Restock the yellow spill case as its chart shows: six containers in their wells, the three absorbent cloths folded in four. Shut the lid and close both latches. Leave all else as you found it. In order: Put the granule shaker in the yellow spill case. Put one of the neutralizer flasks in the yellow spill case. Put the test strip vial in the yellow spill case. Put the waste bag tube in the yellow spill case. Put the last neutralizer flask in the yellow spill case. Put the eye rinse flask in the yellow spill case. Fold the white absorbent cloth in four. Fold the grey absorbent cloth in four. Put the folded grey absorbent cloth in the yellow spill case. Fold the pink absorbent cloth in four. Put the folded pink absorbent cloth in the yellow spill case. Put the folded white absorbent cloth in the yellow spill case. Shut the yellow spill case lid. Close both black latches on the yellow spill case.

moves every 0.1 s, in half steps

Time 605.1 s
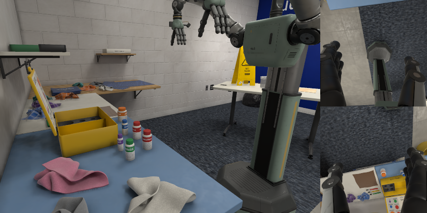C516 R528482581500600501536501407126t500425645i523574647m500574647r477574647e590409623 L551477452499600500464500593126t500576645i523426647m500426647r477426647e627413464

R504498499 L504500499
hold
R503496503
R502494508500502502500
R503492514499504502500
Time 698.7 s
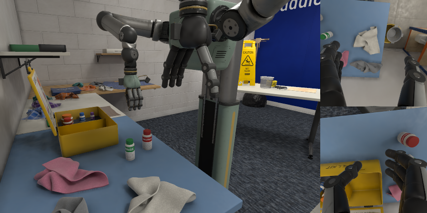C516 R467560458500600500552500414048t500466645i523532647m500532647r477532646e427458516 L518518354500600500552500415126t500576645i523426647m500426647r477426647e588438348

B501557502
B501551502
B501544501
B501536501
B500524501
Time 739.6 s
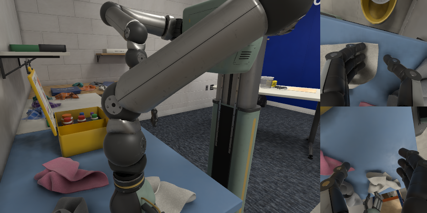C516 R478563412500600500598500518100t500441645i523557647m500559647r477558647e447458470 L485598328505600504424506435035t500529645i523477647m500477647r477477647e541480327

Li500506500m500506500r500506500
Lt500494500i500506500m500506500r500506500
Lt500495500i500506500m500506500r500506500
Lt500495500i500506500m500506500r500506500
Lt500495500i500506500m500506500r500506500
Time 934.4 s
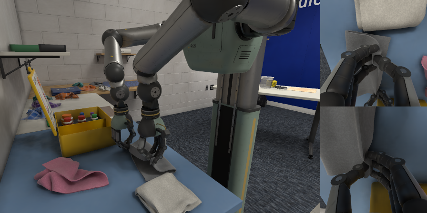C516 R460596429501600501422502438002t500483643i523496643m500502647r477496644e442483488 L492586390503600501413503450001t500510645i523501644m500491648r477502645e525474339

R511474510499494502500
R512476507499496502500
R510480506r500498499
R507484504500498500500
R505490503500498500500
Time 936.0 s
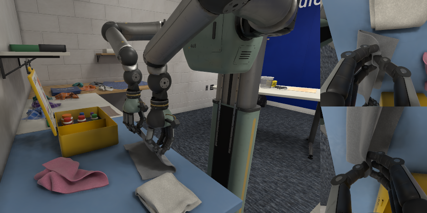C516 R472581437500600500428500431002t500483643i523496644m500502647r477495643e440474493 L499579394501600501414501449001t500510645i523501644m500491648r477502645e527470337

R536478522504494493500 L528482516504500493500
R536482522504494493500 L528484516503500493500
R531486519503494495500 L524488513503500495500
R524490515503496495500 L516492508
L509496504501500498500
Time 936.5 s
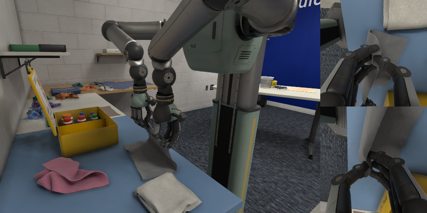C516 R481576442506600503431506428002t500483643i523496644m500502647r477495643e440473494 L505575398505600504414506449001t500510645i523501644m500491648r477502645e528469337

R505498503
hold
hold
R498504500499500502500 L498504499499502502500
R493510497499500504500 L490508494
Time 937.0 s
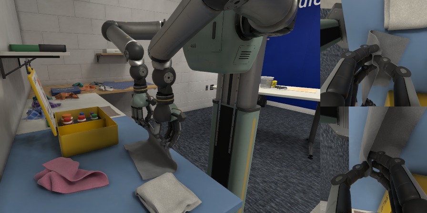C516 R481577442506600503431506428002t500483643i523496644m500502647r477495643e440473494 L505576398506600504414507450001t500510645i523501644m500491648r477502645e527469337

R488518494497500507500 L483514490497504505500
R486522493496502507500 L478520487496504507500
R486526493497502505500 L479524489496504507500
R488526494497502505500 L479524489495506505500
R488528494 L481526490
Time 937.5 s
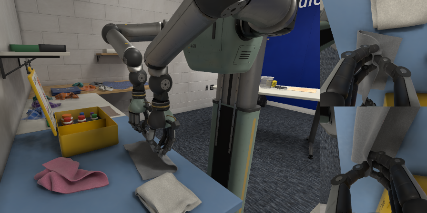C516 R477583440501600501430501429002t500483643i523497644m500502647r477495643e440477493 L499581395501600500411501454001t500510645i523501644m500491648r477502645e526472338

R488528494499502502500e504514491 L481530490499504502500
R490530494 L484530492500504502500
R490530494500502500500 L486530491500504502500
R491530496 L486532493500504500500
R491528496500502500500 L486530493500504500500e492516510
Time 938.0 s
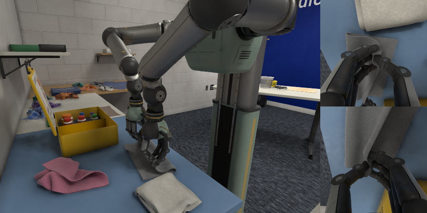C516 R474592439500600501429500430002t500483643i523497644m500502647r477495643e441482492 L494590392500600500410500457001t500510645i523501644m500491648r477502645e525478340

R493522497 L490524494e494510508
R498516499498502500500 L493518496500502502500
R500508500
R500500500
hold
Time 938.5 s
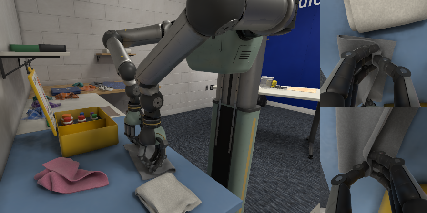C516 R472595438500600500428500431002t500483643i523497644m500502647r477495643e441484492 L492594391500600500409500459001t500510645i523501644m500491648r477502645e524479341

hold
R500496500t500510496i500500499m500493496r500502500 Lt500493497i500498501m500507497r500498500
R500494500t500500499i500514502m500507499r500516503 L500496500t500505499i500485503m500494499r500485502
R500492500t500489501i500525503m500522500r500528504 L500492500t500520500i500475502m500484499r500472502
R500492500t500484502i500528502m500526500r500531503 L500490500t500524500i500472501m500478499r500469501
R502492500t500485502i500522501m500522500 L502492500t500520501i500478500m500481500
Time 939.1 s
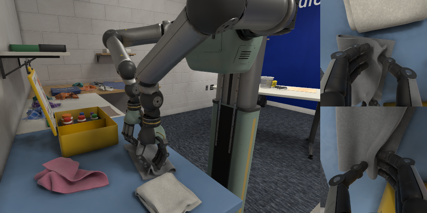C516 R472594438500600500428500431025t500476644i523518647m500519647r477519647e441483492 L492593391500600500409500459028t500523645i523480647m500478647r477478647e524479340

R501492498t500491501i500513500m500511500r500512500 L502492501
R500492498t500496500 L500492502
R500494500 L500494500
hold
hold
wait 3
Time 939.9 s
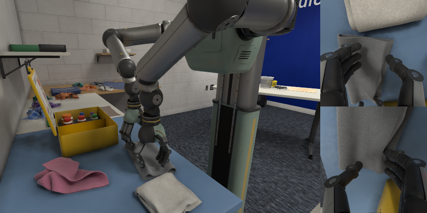C516 R471593438500600500428500431045t500468645i523530647m500530647r477531647e441483492 L491592391500600500409500459050t500534645i523467647m500467647r477467647e524478340

R500486502500498500500 L502486501500496500500
R499474504500494500500 L502472501500490500500
R497458507500492500500 L501454504500484500500
R494448512502490500500e495460514 L499444506498480500500
R492442520502486500500e496454519 L497448515498476500500
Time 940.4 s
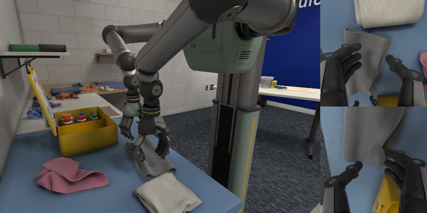C516 R470585439500600500432500427045t500468645i523530647m500530647r477531647e440477495 L491583392500600500414500449050t500534645i523467647m500467647r477467647e525473339

R490444527500482500500e497458531 L494458520500472500500
R485450534500476500500e498460544 L493466524500468500500
R484456539500472500500 L494472526500466500500
R483456541500470500500 L492472529500466500500
R482454545500468500500 L491472531500466500500
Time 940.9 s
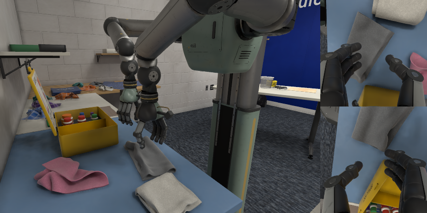C516 R466572448500600500450500413045t500468645i523530647m500530647r477531647e440466507 L489574398500600500433500426050t500534645i523467647m500467647r477467647e522470342

R480452546500468502500 L491472531500466500500
R480454546502470501500 L493472530500468500500e484488518
R480454546502470500500 L493472530500466500500e480476527
R482454545500470500500 L492472529500466500500e480466529
R483456541500472500500 L492474527500470500500e485472522
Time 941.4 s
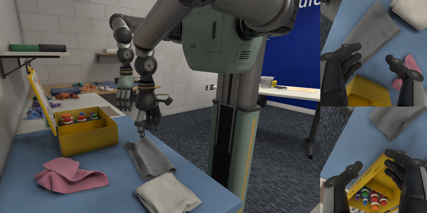C516 R460559460500600500477500403045t500468645i523530647m500530647r477531647e443459525 L486567406500600500460500408050t500534645i523467647m500467647r477467647e517465348

R485462534502476500500 L495478524500474500500e487476522
R491472525502482500500 L498484517500480500500e489476521
R496482517500488500500 L498488511500486500500e493478514
R497490507500494502500
hold
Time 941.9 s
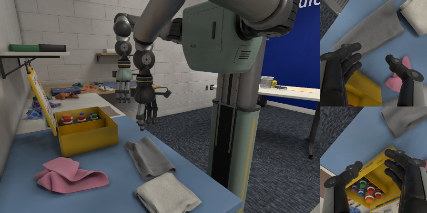C516 R458553467500600500493500400045t500468645i523530647m500530647r477531647e447456534 L485563411500600500475500403050t500534645i523467647m500467647r477467647e515459353

hold
R504498499
R502498501 L502498501t500502500i500499500m500499500r500499500
R499498506500498500500 L500502510500496500500t500503500i500497500m500498500r500497500
R494496512 L498508519500490500500
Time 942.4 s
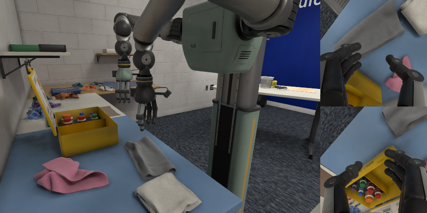C516 R457553467500600500493500400045t500468645i523530647m500530647r477531647e447456535 L485563412500600500476500403052t500535645i523466647m500466647r477466647e514459353

R488496519500496500500 L493514530500482502500i500498500
R483496524500492500500 L491520539500476502500
R481496531500490500500 L487524548500472500500
R479494534500490500500 L484526555500470500500
R478494536500488500500e518502535 L485528557500468502500
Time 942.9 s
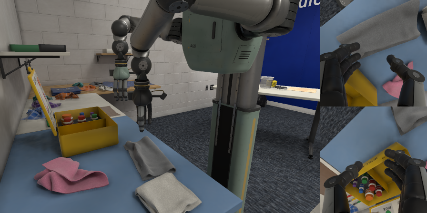C516 R452552475500600500500500400045t500468645i523530647m500530647r477531647e451458544 L481569423501600500499500400054t500537645i523465647m500465647r477464646e508466363

R478496536500488502500 L487528557500468502500
R477494534500490502500 L486528555500468502500
R478494536500490500500 L486528553500468502500
R477494534500490500500 L487534548500470500500
R477496534500490500500 L490542544498474500500
